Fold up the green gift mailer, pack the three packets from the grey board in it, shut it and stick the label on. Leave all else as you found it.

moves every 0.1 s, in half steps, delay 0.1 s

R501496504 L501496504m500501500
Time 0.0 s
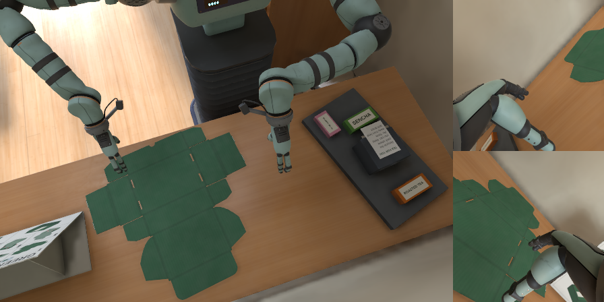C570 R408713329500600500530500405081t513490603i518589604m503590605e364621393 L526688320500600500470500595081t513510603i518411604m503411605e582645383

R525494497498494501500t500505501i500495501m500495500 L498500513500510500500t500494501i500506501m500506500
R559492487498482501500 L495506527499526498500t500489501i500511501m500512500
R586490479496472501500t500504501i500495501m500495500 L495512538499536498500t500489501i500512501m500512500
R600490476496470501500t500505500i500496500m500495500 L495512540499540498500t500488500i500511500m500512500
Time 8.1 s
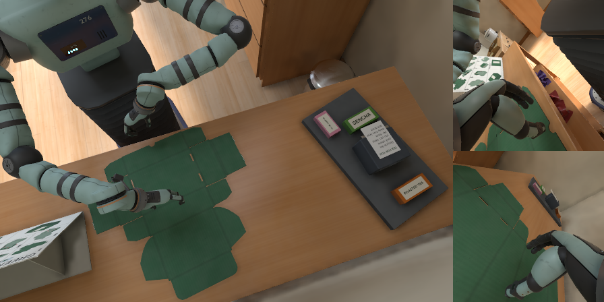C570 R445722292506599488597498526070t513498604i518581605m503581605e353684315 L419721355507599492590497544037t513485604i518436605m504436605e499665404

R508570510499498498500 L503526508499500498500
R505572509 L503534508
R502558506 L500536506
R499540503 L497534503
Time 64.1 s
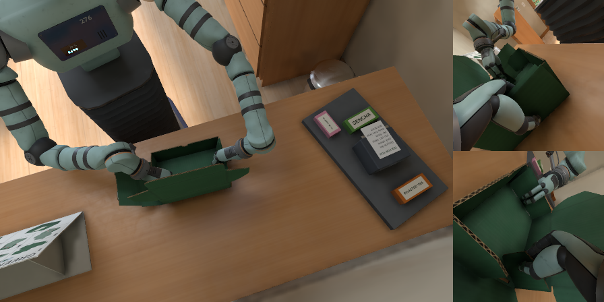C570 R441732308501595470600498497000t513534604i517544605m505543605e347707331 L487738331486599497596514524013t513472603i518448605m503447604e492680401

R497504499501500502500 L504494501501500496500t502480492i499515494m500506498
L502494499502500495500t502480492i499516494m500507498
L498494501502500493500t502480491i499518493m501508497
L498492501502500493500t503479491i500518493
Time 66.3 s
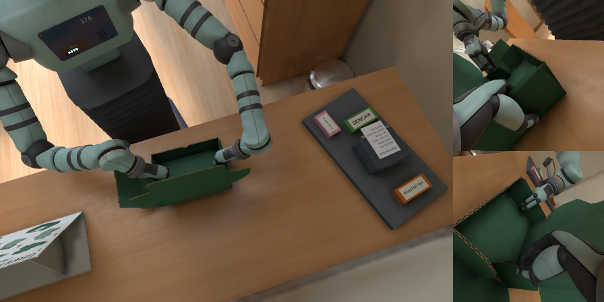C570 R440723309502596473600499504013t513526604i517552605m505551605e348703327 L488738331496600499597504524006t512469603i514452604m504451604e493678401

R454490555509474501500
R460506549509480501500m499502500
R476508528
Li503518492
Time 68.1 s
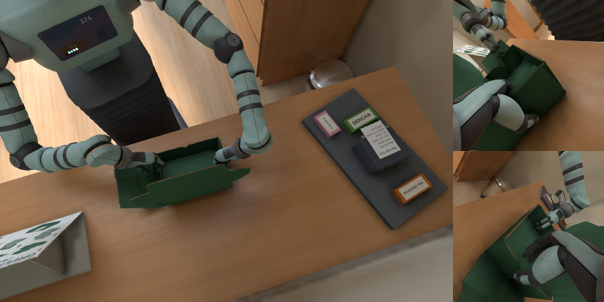C570 R431724320505598480597500526023t513521604i517556605m503557605e339705327 L488738331496600499597504524006t512469603i517452605m503451604e493678402

R498532501500500500500t500504500i500495500m500495500 Lt501484494i499510496
R499522503i500494500m500495500e501514515 Lm500502499
R499510503t499504500i500494500m500495500 Li500511496
Rt499504500i500494500m500495500
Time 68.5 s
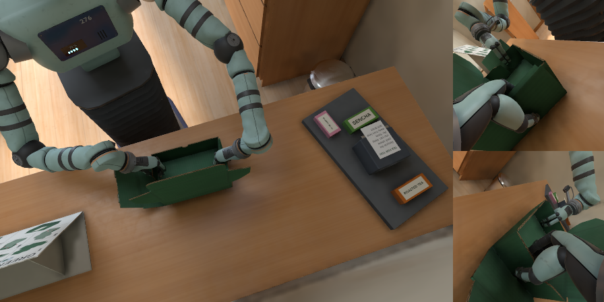C570 R431732319505598480596501526012t513526604i517550606m503551605e338708330 L488738331496600499597504524007t513470603i517451605m503450604e493678402

R498498501t500504500i500494500m500495500
Rt500504500i500495500m500495500 L498496501498500501500
Rt500505500m500495500 L501496502488498502500
Rt500502500m500498500 L503498501479496506500t501485494i499510496
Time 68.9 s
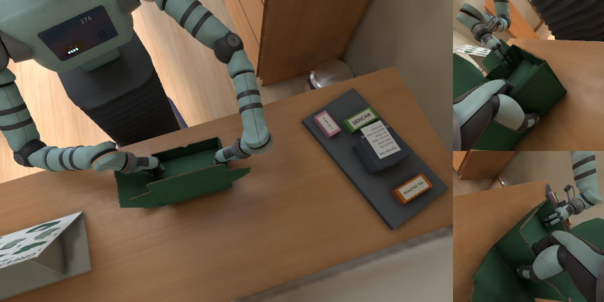C570 R431732319505598480596500526002t513530604i517545606m503545606e338708330 L488738331496600499597504524007t513470603i519451605m503450604e493678402

R504502501t501507498i500493498m500499499 L501500504472498506500
R508508499t501514494i499489495m500497497 L498502507468502501500
R506512498t502519492i499486494m500495497 L498506507469502496500
R502514495i499487494 L498510505473500495500
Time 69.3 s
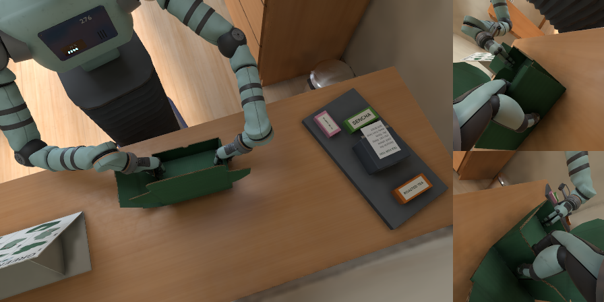C570 R432733319505598480596500526000t513531604i518542606m503543605e339708331 L489738331494598479596511524006t513469603i519451605m503450604e496682411

R501514496i500487494 L498514505482500496500
Rm501495498 L499518503489502498500
L500524500t502487495
R500512494 L501526502t502486495i498511496m501504499
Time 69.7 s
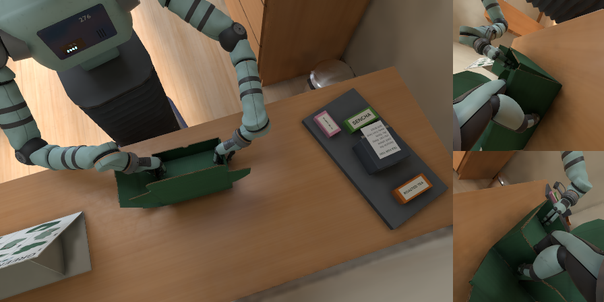C570 R433734319506598480596500526000t512532604i515542605m503542604e340708331 L488738331497594465597512522006t513469603i519452605m503451604e497686417

L501528502
L503530501498502501500
hold
L503526501499502503500
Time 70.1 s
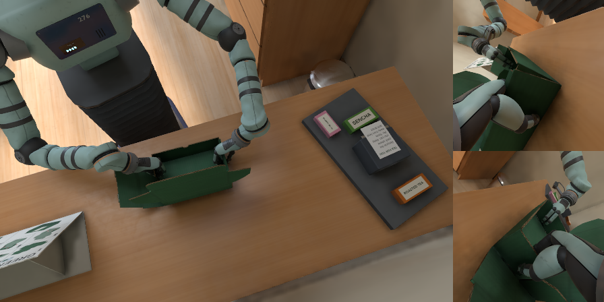C570 R432734319506598480596500526000t512532604i516542605m504542604e340709331 L488739331498594465597511523005t512470603i517454604m504452604e497686417

L504522499506502504500
L503518497515502507500
L503512497522502509500
L504508494529502511500
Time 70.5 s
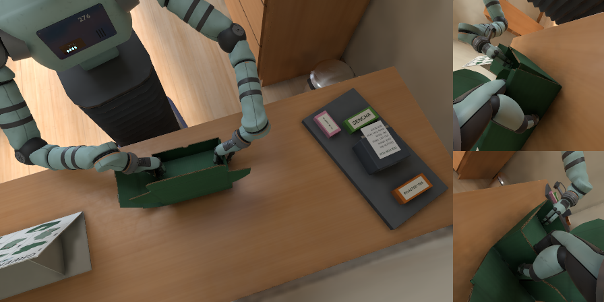C570 R432734319506598479596500526000t512532604i516542605m504542604e340709331 L488739331496596471597511524005t511470603i517454604m504452604e497685414

L502506495534502511500
L502504495534502511500
L501504496522502507500
L498502501509500501500
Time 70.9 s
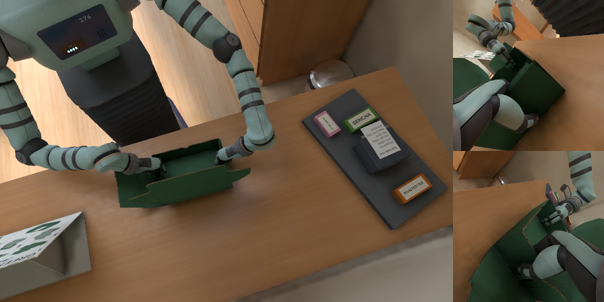C570 R433734319505598480596500526000t512532604i516542605m504542605e340709331 L489739331488599493596513526004t512469603i517452605m504451604e492681401

Lt501488495i499511495m500504498
hold
Rt501514495i501489496m500496498 Lt502485494i500513494m500505497
R498498501t500505499i500497499m500499500 Lt503479491i500517492m500507497
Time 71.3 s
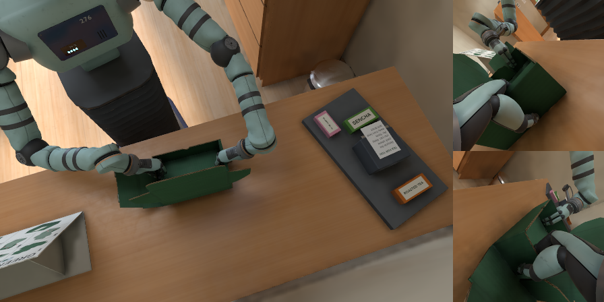C570 R433735319505598480596500526000t512532604i516542605m504542605e339709331 L489739330488599496596513526005t512469603i517452605m504451604e491680400

R498494501t500499500i499500500m500501500 Lt503479490
R499492503t500499500i498502500 Lt503477490i498518492m500508497
R499488503t500499499i499503500m500502499 Li499519491m501508496
R498484501t500499500i499503500m500503500
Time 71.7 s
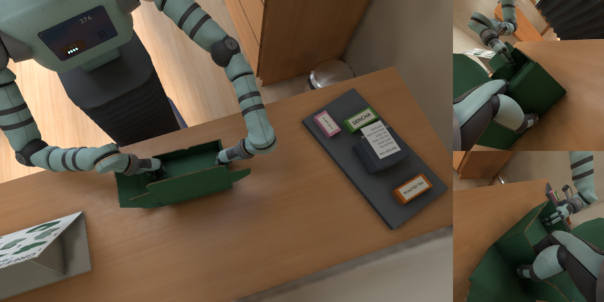C570 R433734319505598480596501526001t512529605i516543605m503543605e339708331 L489739330488599497596513526004t512468603i517453605m503452604e491680400

R498480501t500495499i499509499m500508500
R499460504t500488499i500518499m500512500
R499440503t500488500i502518498m500512500
R501440478t500493501i502512500m500510501
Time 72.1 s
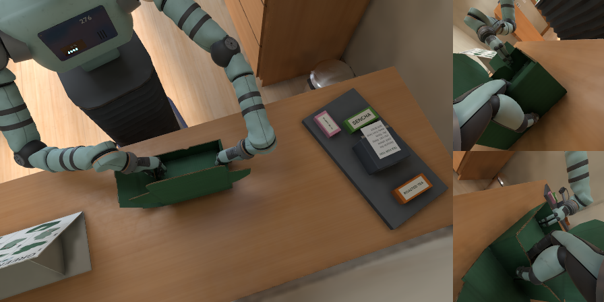C570 R433729319505598480596500526012t512525604i515549605m503550605e340707329 L489739330488599496596513526004t512469603i519453605m504452604e491680400

R506456453t500499501
R509484443500502500500
R507506449m500501500e515494499
R502508471i501499500
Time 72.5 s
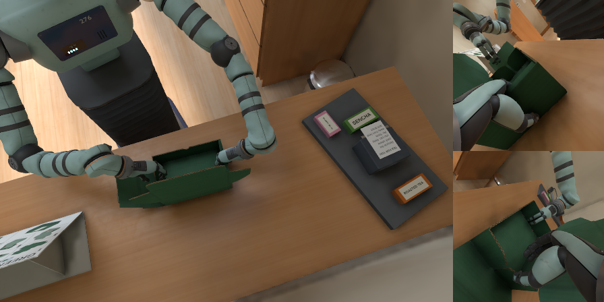C570 R434720311505598480597501526029t512518605i517561605m503560605e342700323 L489739330488599496596513526004t512469603i519453605m504452604e491680400

R500504494
hold
hold
R500514500t500504500i500498500m500497500 Lt503479490i497517492m500507497
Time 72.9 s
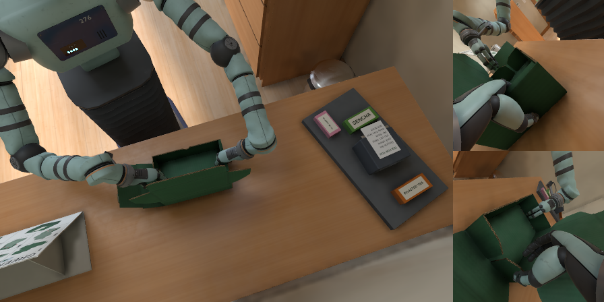C570 R435722307505598480597501526029t512519605i518560605m503560605e343700324 L489739330488599496596513526004t512468603i519453605m504452604e491680400

R500530500502500499500t500506500i500496500m500495500 Lt502481492i497516493
R500538500t500506500i500496500m500495500 Lt502483493i497515494m500506498
R499540503t500506500i500496500m500495500 Li495514493
R499534503t500505500i500495500m500495500 Lt501484494m499505498
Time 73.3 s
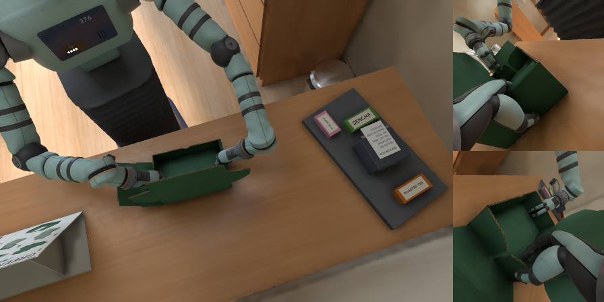C570 R435728306505598481597500526020t512523605i518557605m503556605e343703326 L489739330488599496596513526004t513469603i523454605m504452604e491680400

R500524500t500506500m500495500 Lt501485494i497514493
R500512500t500506500i500495500m500495500
Rt500506500i500495500m500495500 Li499513494
Rt500506500i500495500m500495500 Lt503486495i502512495
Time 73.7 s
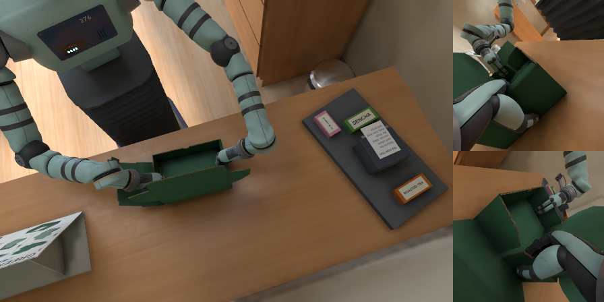C570 R435733307505598481597500526009t512530605i518552605m503550605e343705327 L489739331488599497596513526004t511469603i515453605m503452605e491680400

Rt500506500i500495500m500494500 L498502501497500499500
Rt500503500i500495500m500494500 L499500503489502498500
Rt500501499i500495500m500499499 L498498505479502495500
R503498501t501508497i499498499m500497498 L498496505476500494500e525508544
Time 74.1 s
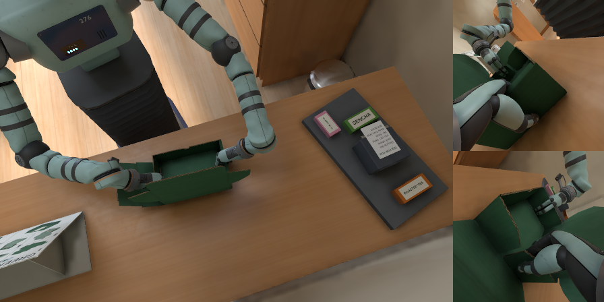C570 R435733307505598480597500526000t512533606i518547606m503546607e343705327 L489739330489599493596513525004t511469603i518453605m503452605e492681402

R508500504t502516494i499495497m500495497 L499494504474500493500
R506506504t502523491i499491495m501493497 L499498504472502493500
R499510504t502522491i499488495 L498504505475502494500
Rm501493496 L498510505482500496500
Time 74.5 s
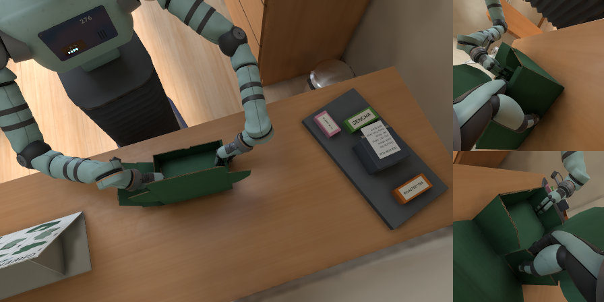C570 R436734307505598480597500526000t513535605i518546605m503545606e344705328 L489739330494596474597512522005t512470603i519454605m503452605e497683413

L498514505487500498500
Ri500487494m500492496 L499518504
R501506502 L499522503m501503498
L501526504t503483493i499509496
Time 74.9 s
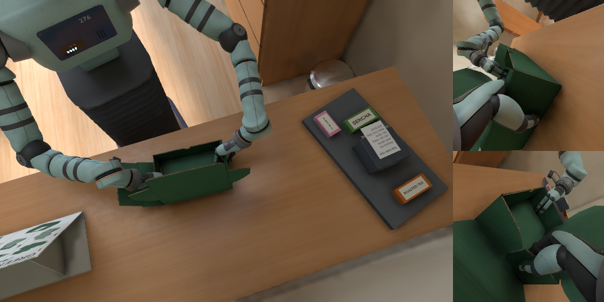C570 R436734307506598480597500526000t512536605i518546605m504546605e344705328 L489739330497594465597511522005t512471604i518455604m503453604e497685417

R503506501500500500500i498489495m500493497 L501528504t503483494
R503506501 Lm500502499
hold
L501520502506502504500
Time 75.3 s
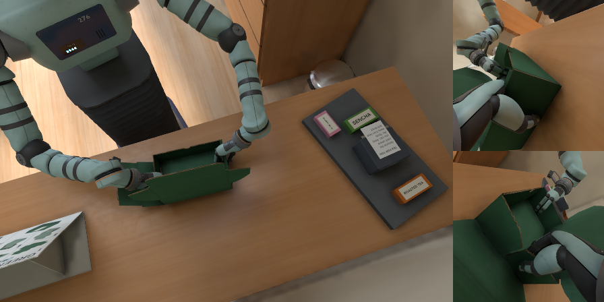C570 R436734307506598480597499525000t512535605i519545605m503545605e344705328 L489739330497594465597511522005t511471604i519455604m504453604e497685416

L503514501515502507500
L502508499522502509500
L501504497529502509500
L501502497534502511500
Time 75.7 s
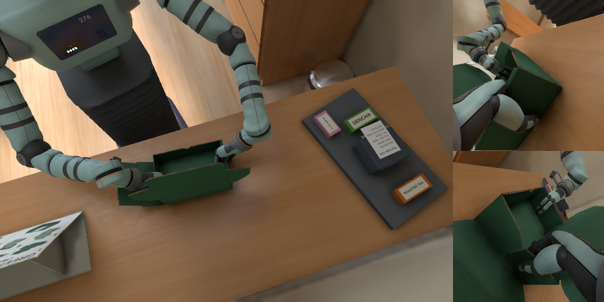C570 R436734307506598480597500525000t512535605i519545605m503545605e344705328 L489739330495597475597511523005t510470603i519454604m504453604e496684411

L499500498533502509500
L497500499521502505500
hold
L497500503503500501500
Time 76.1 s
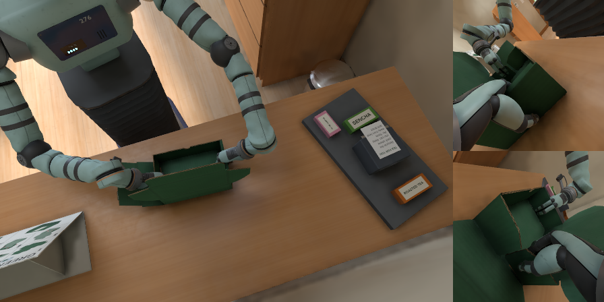C570 R436734307506598480597500526000t513535605i519546605m503545605e344705328 L489739330489599496596512525004t511469603i519453605m504452604e490680399

hold
R498504501t502516494i498491496m501495498 Lt503483493i498514494m500506497
R498502501t501506498i499497499m500498499 Lt504477490i497517492m500508497
R498498501t500499500i500501500m500501500 Lt504477489i497518491m500508496
R498494501t500499500i501501500 Lt504475489i496519491m500508496
R498488501t500498500i501502500m500502500
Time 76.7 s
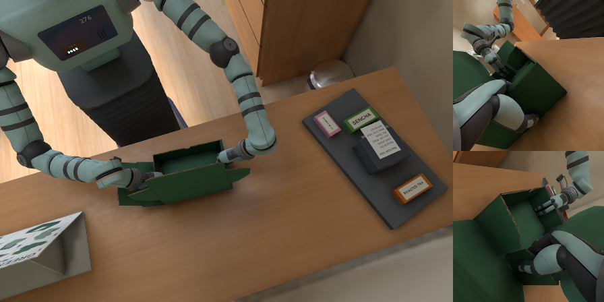C570 R436734307506598480597500526000t513534605i518547605m503546605e344705328 L489739330488599496596512525004t511469603i521454605m503453604e490680399

R498486501t500498500i501502500m500502500
R499480503t500493500i500506500m500506500
R499462504500502500500t500489499i499511500m500510500
R497442510t500487499i499513500m500512500
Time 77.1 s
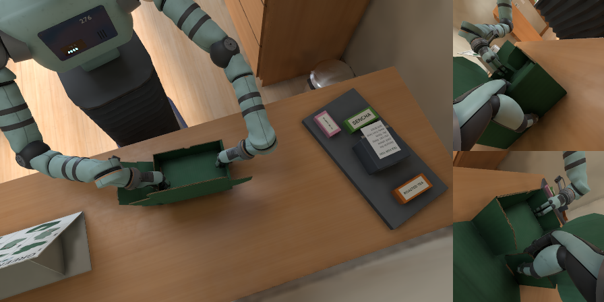C570 R436731307506598480597500526005t513531605i519549605m503548605e344704327 L489739330488599496596512525004t511469603i518454605m503452604e490680399

R489442529500502500500i499508500
R484454549500504500500t500495500i499503500e491500499
R483482553e489514510
R484508549
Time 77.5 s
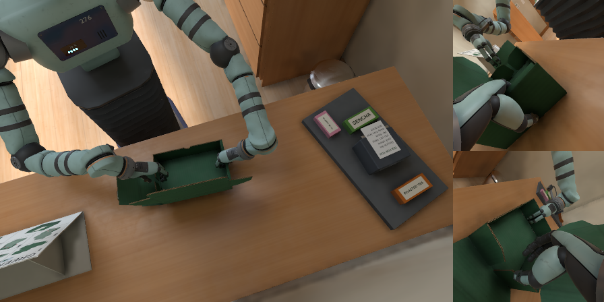C570 R434720313505598479597500523029t512519604i518561605m503560605e342702325 L489739330488599496596512525004t511469603i518454605m503452604e490680399

R489510529
hold
hold
hold
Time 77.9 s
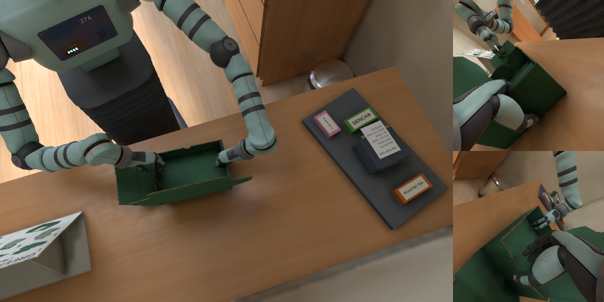C570 R432722320505598480597500523029t512519605i518560605m503560605e340705327 L489739330488599496596512525004t510469603i518454605m503452604e490680399

hold
hold
R499516504500502500500t500507500i500495500m500494500 Lt503479491i498518491m501508497
R498534505 Lt503481492i498517492m501507497
R498540505501502502500t500507500i500495500m500494500 Lt503482493i498516492
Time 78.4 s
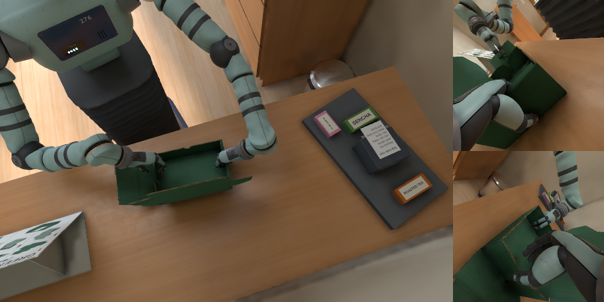C570 R432723320505598480597500522027t513519605i518559605m503559606e340705327 L489739330488599496596512525004t510469603i518454605m503452604e490680399

R499540503t500506500i500495500m500494500 Lt503483493m501506497
R498534501500500500500t500505500i500495500m500494500 Lt503484494i498515493
R498522501t500505500i500495500m500494500 Lt502484494i496514493m500505498
R500510500t500505500i500495500m500494500
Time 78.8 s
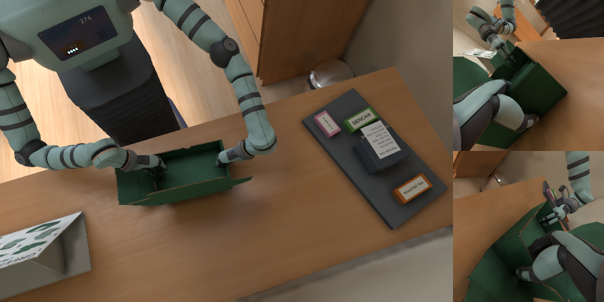C570 R432732320504598480598500522012t513528605i518553605m503551606e339709331 L489739330488599496596512525004t511470604i521454605m504453604e490680399

R501502502t500506500i500495500m500494500
Rt500506500i500494500m500494500 L497502503
Rt500505500i500494500 L497502503500502500500
R498498501t500503499m500498499 L499500503490502497500t502485495i499513494
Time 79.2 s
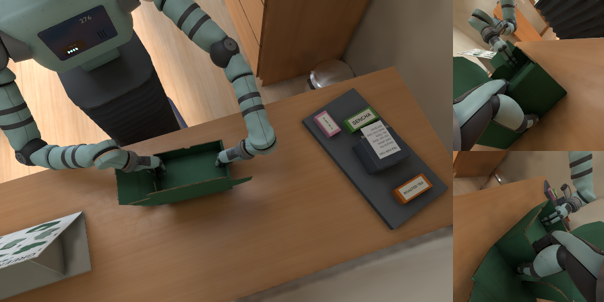C570 R432734320504598480598500522001t513532605i518547606m503545606e339709331 L489739330488599496596512525004t510470603i518454605m504452604e490680399

Rt501510496i500496497m501496497 L499496504479504495500
R503498503t502517492i499492495m501494496 L500494506475506494500
R508500505t502522490i499489494m501493496 L500494506473504495500
R508504504t502520491 L498498507473502495500
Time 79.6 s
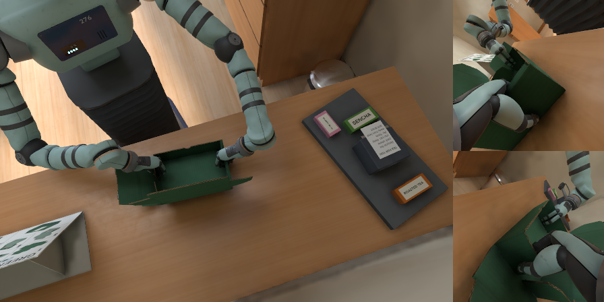C570 R432734320504598480598500522000t513534605i518545605m504544606e339709331 L489739330491598484597512521005t511470604i519454605m504453604e494682406

R502508499 L498504505475502494500
Ri499490496m500492496 L498508505482502496500
L497512503487500498500
L499518503m500502499
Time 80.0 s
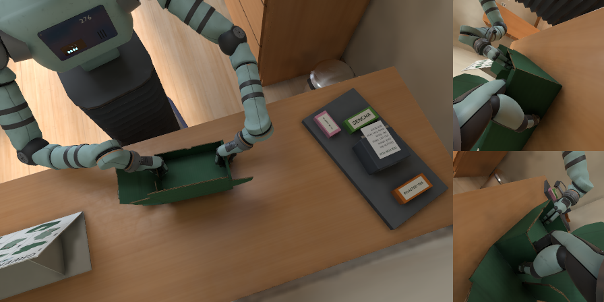C570 R433735321505598480598500522000t512534604i518545605m504545606e340709332 L489739330495594467598511518005t511471604i519455604m504454604e496685414

L501522502t501482493i498511495
L501526502t503481493i498509496m500503499
L501530502
L501530502
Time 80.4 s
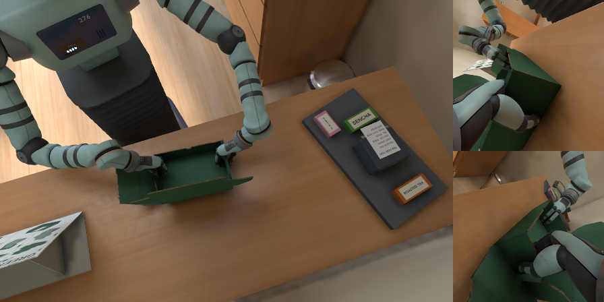C570 R433735321505598480598500522000t512534604i517545605m503545606e340709332 L489739330496594465598511519005t511472604i519455604m503454604e496686415

R502504499 L501528502499504503500
L501522502506504504500
L502514499515502505500
L501508497522502509500
